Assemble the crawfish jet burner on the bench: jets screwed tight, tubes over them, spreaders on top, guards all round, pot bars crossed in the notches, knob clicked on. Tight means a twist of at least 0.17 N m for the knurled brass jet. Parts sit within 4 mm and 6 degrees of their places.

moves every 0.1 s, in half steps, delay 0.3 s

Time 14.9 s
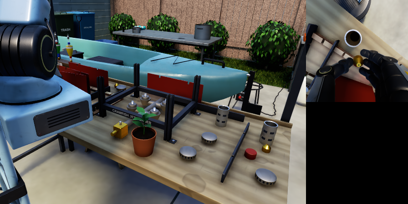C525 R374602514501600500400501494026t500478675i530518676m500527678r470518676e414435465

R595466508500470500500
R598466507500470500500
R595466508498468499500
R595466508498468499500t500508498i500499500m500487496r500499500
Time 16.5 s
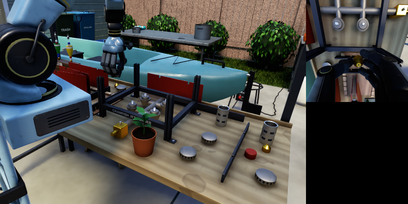C525 R460588521500600499449499414025t500478675i530516676m500527678r470516676e473436441

R593550508502468501500
R583546508500472500500
R566542508501476498500
R547534505501482498500
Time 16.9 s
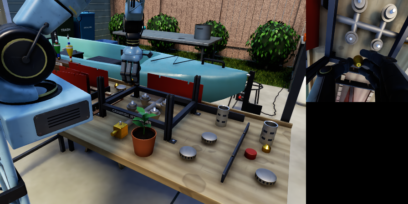C525 R481599523500600500472499404025t500478675i530516676m500527678r470516676e489447442

R527524502501488498500
R515514499501492498500t500508498m500485496
hold
hold
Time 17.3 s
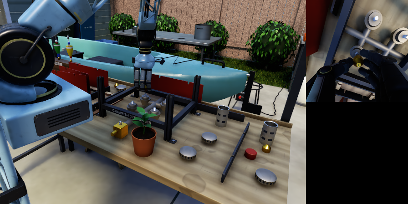C525 R493607524500600499486499401025t500478675i530516676m500527678r470516676e497455442

hold
hold
R499504502
R499508502502500501500
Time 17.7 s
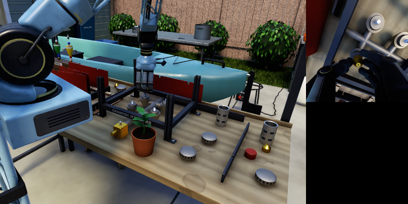C525 R493608524500600500487500401026t500478676i530516676m500527679r470516676e497455443

R497514503
R497518501
R499518502
R500514500
R500510500
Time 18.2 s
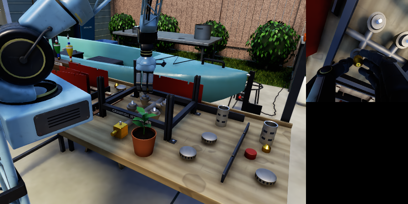C525 R493610524500600500487500401026t500478676i530516676m500527679r470516676e498457444

R500506500
hold
R500502500
hold
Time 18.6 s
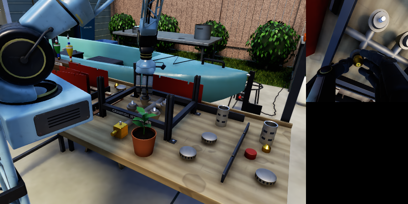C525 R493613524500600500487500401026t500478676i530516676m500527678r470516676e498459445

hold
R502502501500524500500t500511497i500499500m500484495r500499500
R502500501500552500500t500511496i500498500r500498500
R502500501502576501500t500512496
R504502500502592501500m500483495
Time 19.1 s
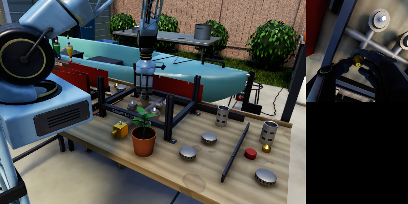C525 R493613524500600500475500403025t500478676i530516676m500527678r470516676e498458446

R504502500500602500500
R503500499500604500500
R503500497500604500500e448480529
R503502497500606500500
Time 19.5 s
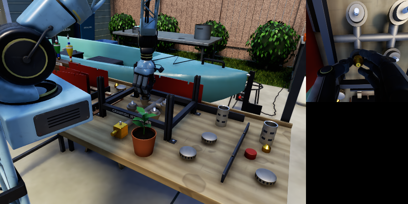C525 R493613524500600500419500441025t500478676i530514676m500527678r470514676e490454450

R501500498500606500500
R501500496500606500500
R499502497500604500500
R499502497500604500500
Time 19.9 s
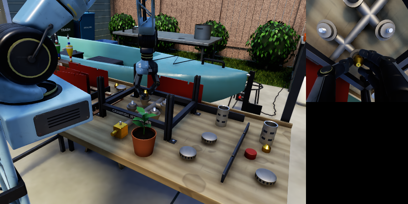C525 R494613523500600501401500516025t500478676i530514676m500527678r470514676e480450456

R499502497500606500500
R496502499500606500500
R496502499499604502500
R496502500499604502500e447500531
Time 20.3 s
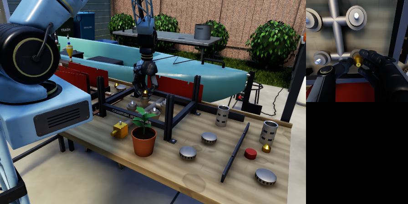C525 R494614523500600501434499575025t500479676i530514676m500527679r470514676e470448461

R497502501497606501500
R495502502498606499500
R497502503500604500500
R497502503500604500500
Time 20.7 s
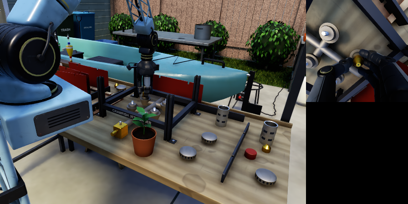C525 R493614523499600501507499600025t500478676i530514676m500527678r470514676e459447467

R497502503499606502500
R497502503499606502500
R499502504497604501500
R499502504498604499500
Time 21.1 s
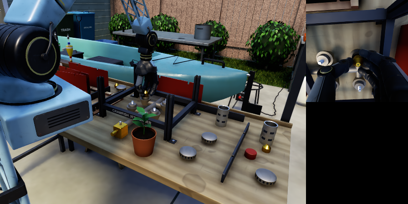C525 R492614523499600501582500557025t500478676i530514676m500526678r470514676e449448473

R498502506500606500500
R500502504500606500500e446522531
R500504504499602502500
R502504505499600502500
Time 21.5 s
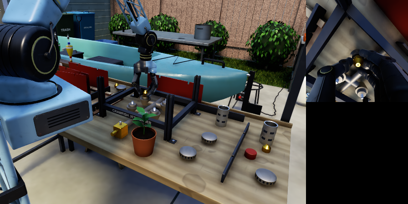C525 R492613523500600501600500491025t500478676i530514676m500526678r470514676e438451479

R503502503499598502500
R503502503497596501500
R503504503498596499500
R504504501500596500500e453532527
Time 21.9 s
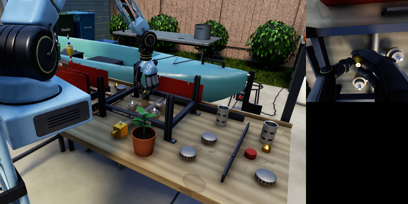C525 R492613524500600501566501425025t500478676i530514676m500526678r470514676e428455484

R504504501500594500500t500506498m500490497
R504504501499592502500t500501500m500499500
R504504500499592502500t500499500i500501500m500499500r500501500
R505504498499592502500t500498500m500499500
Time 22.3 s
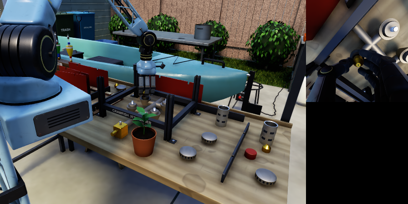C525 R493614525500600501501501400025t500479676i530514676m500527679r470514676e418462490

R503504497497590501500t500498500i500502500m500499500r500502500e464534521
R501504498499580502500t500498500i500502500m500500499r500502500
R499504497500564500500t500495500i500505500m500504499r500505500
R501502498500540500500t500492500i500511501m500507499r500511501
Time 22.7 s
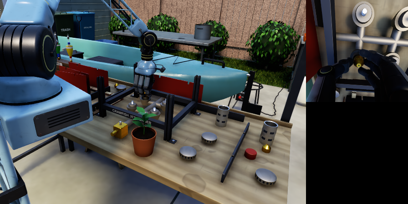C525 R494614524500600500437500422029t500477676i530515676m500529679r470515676e411468494

Rt500492500i500512502m500507500r500511502
Rm500503500r500509502
Ri500505501m500499500
Rm500497500
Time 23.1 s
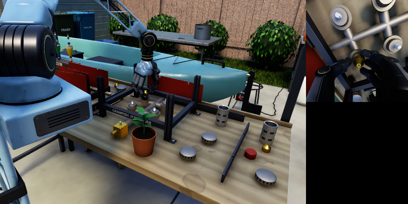C525 R494614524500600501416500446041t500470676i530525677m500535678r470525677e408471495

Rm500496500
R501500498500490500500m500496500r500501500
R499498497500468500500m500497500
R496496499500444500500e512484492
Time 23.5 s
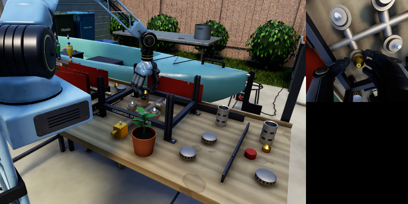C525 R494614524500600501416500446042t500468676i530529678m500533678r470529678e409471495

R498498499501424498500
R498500499501414498500
R500498496500410500500
R499498497500410500500
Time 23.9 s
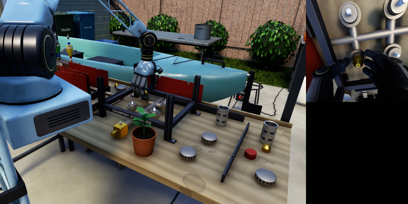C525 R493614524500600500442500418039t500468676i530529678m500530678r470530678e411467493

R499498497500410500500
R498500499500408500500e536474479
R501500498502406501500
R503498499503404499500
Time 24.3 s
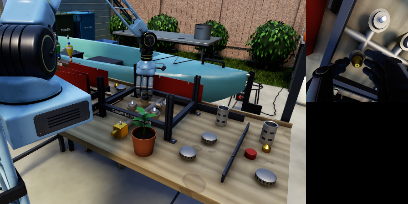C525 R493614524500600500506500400039t500468676i530529678m500530678r470530678e420461489

R503498499501402498500e540476479
R498500499500400500500
R497500501500398500500
R502498501502398501500
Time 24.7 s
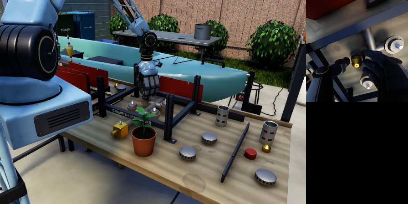C525 R493614523500600500570500429039t500468676i530529678m500530678r470530678e429455484

R501498498500396500500
R500500500500394500500
R500500500500394500500e545488477
R501500498502394501500
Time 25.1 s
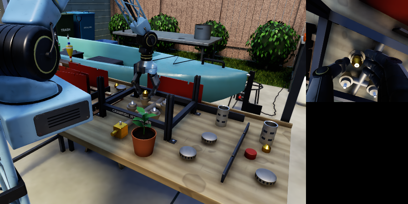C525 R493614524500600500600500499039t500468676i530530678m500530678r470530678e439451479

R500498500502392501500
R500498500500392500500
R500500500501392498500
R500500500500392500500
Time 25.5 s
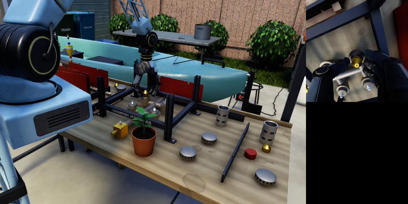C525 R493614524500600500570500571039t500468676i530530678m500530678r470530678e450449473

R501500498500392500500
R501500498500392500500
R500500500500392500500e544502474
R500500500500392500500
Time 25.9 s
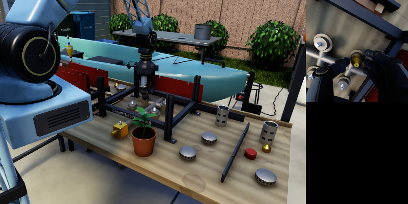C525 R493614524500600500496500600039t500468676i530530678m500530678r470530678e460448467

R500500500500392500500
R501500498500394500500
R501500498500394500500
R500500500500392500500
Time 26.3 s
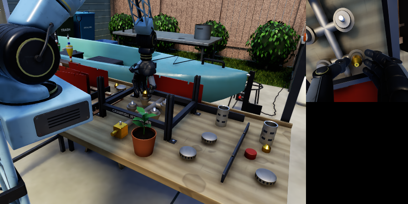C525 R493614524500600500424500566039t500468676i530530678m500530678r470530678e470448462

R500500500500392500500
R500500500500394500500e547514473
R500500500502396501500t500501500i500499500r500499500
R500500500500396500500t500505500i500496500m500496500r500496500
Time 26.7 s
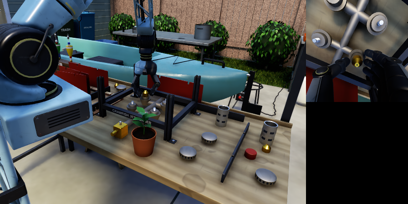C525 R493614524500600500402500481039t500468676i530530678m500530678r470530678e481451456

R501500498500398500500t500506500i500495500m500495500r500495500
R500502500500410500500m500495500r500495500
R500502500500426500500t500503499i500499500m500499500r500499500
R500500500500452500500t500507498i500496499m500497499r500497499
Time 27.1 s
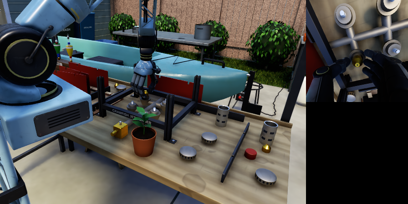C525 R493614524500600500436500423033t500471676i530526678m500527678r470527678e491455450

Rt500501500i500499500m500498500r500499500
Rm500499500
Rt500503499i500499500m500498499r500499500
Rt500504498m500497499
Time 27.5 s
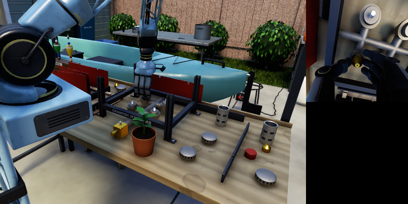C525 R493614524500600500469500405028t500475675i530523678m500526678r470524678e496457447

R500500500500514500500t500508497i500497499m500495499r500496499
R502500501500540500500t500513496i500495498m500493498r500494498
R502498501500566500500i500495498m500492498e467482519
R502498501500588500500t500512496i500496499m500491498r500496499
R503498499500602500500m500489497
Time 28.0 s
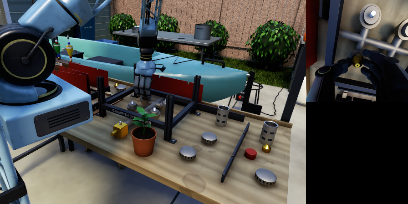C525 R493614524500600500456500410026t500476675i530521677m500526678r470520677e494457448

R503498499502604501500i500498500r500498500
R503498499500604500500i500498500m500488497r500498500
R501498498500606500500
R501498498500608500500t500511497m500487497
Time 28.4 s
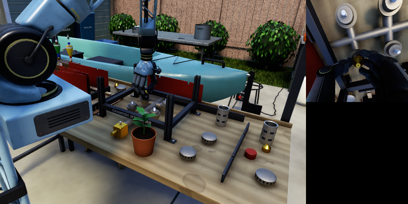C525 R494614524500600500412500452025t500478675i530517676m500527678r470517676e485453453

R499498497500608500500i500499500r500499500e446484531
R499498497500608500500m500486497
R496500499500608500500t500511496i500498500m500485496r500499500
R496500499500608500500t500512496r500499500
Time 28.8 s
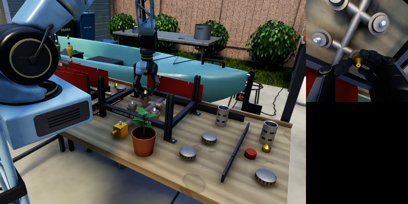C525 R494614523499600500404499530025t500479675i530515676m500527678r470515676e475449459

R496500499498608499500
R496500500498608499500r500499500
R496500500500608500500m500485496
R497500501499608502500
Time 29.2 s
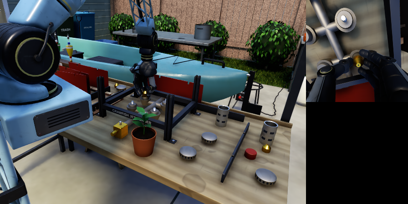C525 R493614523500600501456499590025t500479675i530514676m500527679r470514676e465448465

R497500503499608502500
R497500503498608499500e441506531
R497500503498608499500
R499500504500608500500
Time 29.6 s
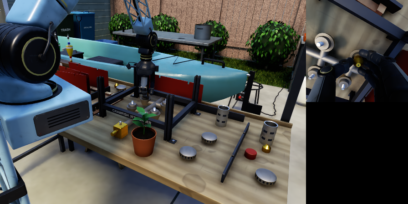C525 R493614523499600501535500594024t500478676i530514676m500526679r470513676e455448470

R499500504499608502500
R499500504499608502500e443518532
R500502504498606499500
R500500504498602499500
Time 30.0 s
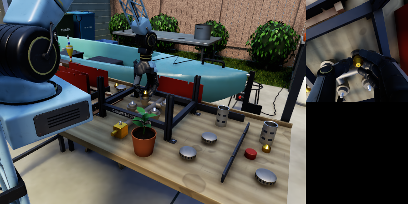C525 R492614523500600501592500539024t500478676i530514676m500526679r470513676e444450476

R501500503499600502500
R503502503499600502500
R503502503499598502500
R504500501500598500500
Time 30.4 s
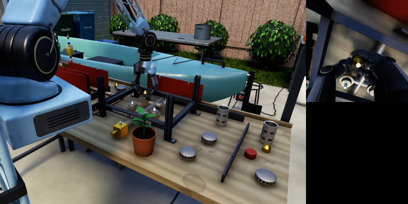C525 R492614524500600500593500462024t500479676i530514676m500527679r470513676e432454482

R504502501498596499500i500499500m500483495r500499500
R504502501497594501500m500484496e455532528
R504502500499594502500t500506498m500492498
R504502500500594500500t500499500i500501500m500499500r500501500
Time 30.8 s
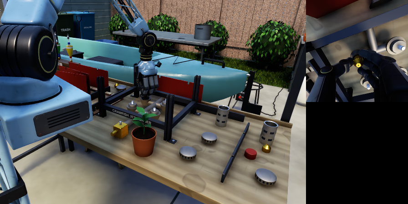C525 R492614524500600501543501410024t500479676i530513676m500527679r470513676e423459487

R503502497500594500500m500500499
R503502497499592502500t500499500i500502500m500500499r500502500e465532519
R503502497499590502500t500499500i500502500r500502500
R503502497500578500500t500498500i500503500m500501500r500503500
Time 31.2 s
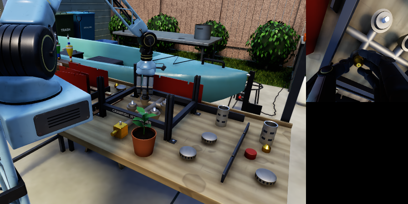C525 R493614525500600500465500406027t500478676i530513676m500529679r470513676e414465492

R501502496500564500500t500494500i500507501m500505500r500507501
R501500498500538500500t500491500i500512502m500508500r500512502
Rt500492500i500511502m500505500r500512502
Ri500508501m500501499
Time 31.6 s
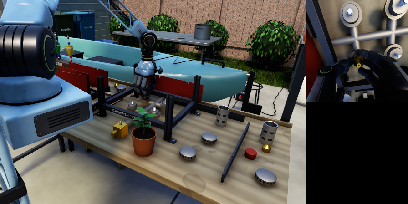C525 R494614524500600501419500441031t500476676i530517676m500531679r470517676e409471495

Rm500497500
R500500500500498500500i500503500m500497500r500502500
R498500499500478500500m500497500e503498499
R498500499500454500500m500497499r500501500
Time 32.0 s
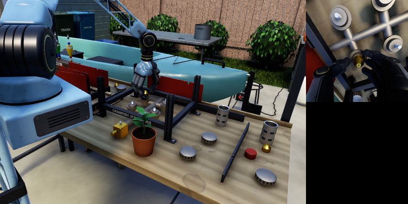C525 R494614524500600501416500446043t500468676i530528678m500534678r470528678e408471495

R496500499500432500500
R499498497500416500500m500498500
R499498497500410500500
R499500497501408498500e532472482
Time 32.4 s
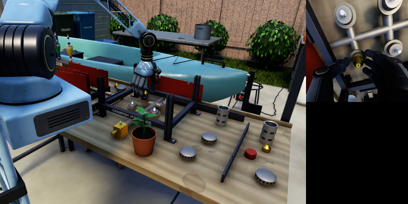C525 R493614524500600500431500428040t500468676i530530678m500531678r470529678e411469494

R498500499501408498500
R498498499500406500500
R501498498500406500500
R501498498502406501500e542476480
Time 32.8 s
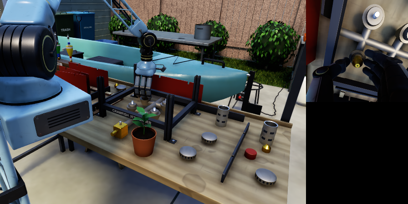C525 R493615524500600500491500400038t500468676i530530678m500530678r470529678e418462490

R498498499502404501500
R500500500500402500500
R502500501500402500500
R500500500500400500500
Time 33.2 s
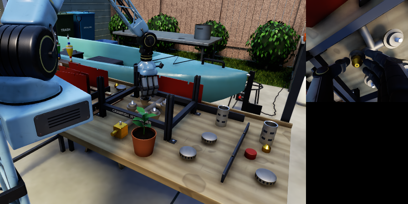C525 R493614524500600500558500419038t500468676i530530678m500530678r470529678e427457485

R500498500503396499500
R501498498502394501500
R503498499500396500500
R500500500500396500500
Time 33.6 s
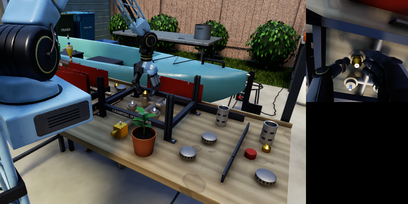C525 R493614524500600500598500480038t500468676i530530678m500530678r470530678e437452480

R497500501500394500500
R500498500500394500500e543492476
R503498499502396501500
R500500500502396501500
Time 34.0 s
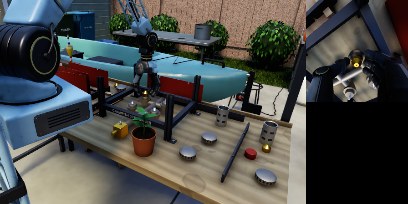C525 R493615524500600500583500556038t500468676i530530678m500530678r470530678e448449474

R501500498500396500500
R501500498500396500500
R500500500500396500500
R500500500500396500500
